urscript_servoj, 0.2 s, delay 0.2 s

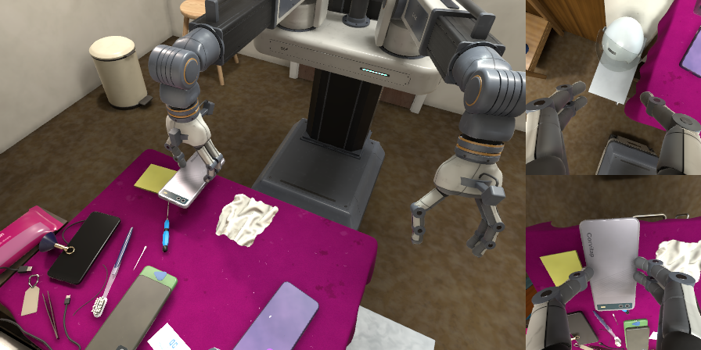R joints -2 94 217 1 -94 -87, 688 -140 73, 1 2 -100, 1 100 2, 56, tips 0 -37 145, 12 36 147, -12 37 147. L joints 17 98 134 0 -72 90, 677 367 132, 42 13 -90, 29 -96 0, 76, tips 0 47 145, 12 -46 147, -12 -46 147. Torso joints 482. Camera 1089 215 629, -60 -28 -75, -44 90 2
servoj([-0.0396, 1.6434, 0.217, 0.0204, -1.6356, -1.5179]) # right
rq_move(142) # right
set_thumb([0.000, -0.037, 0.145]) # right
set_index([0.012, 0.036, 0.147]) # right
set_middle([-0.012, 0.037, 0.147]) # right
servoj([0.3044, 1.7169, 0.134, 0.0005, -1.2582, 1.5652]) # left
rq_move(100) # left
set_thumb([0.000, 0.047, 0.145]) # left
set_index([0.012, -0.046, 0.147]) # left
set_middle([-0.012, -0.046, 0.147]) # left
set_torso([0.482])

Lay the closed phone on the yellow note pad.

servoj([0.1087, 1.6348, 0.232, 0.0172, -1.6281, -1.6658]) # right
rq_move(172) # right
set_thumb([0.000, -0.019, 0.141]) # right
set_index([0.012, 0.023, 0.145]) # right
set_middle([-0.012, 0.021, 0.144]) # right
rq_move(101) # left
set_thumb([0.000, 0.048, 0.145]) # left
set_index([0.012, -0.047, 0.147]) # left
set_middle([-0.012, -0.047, 0.147]) # left
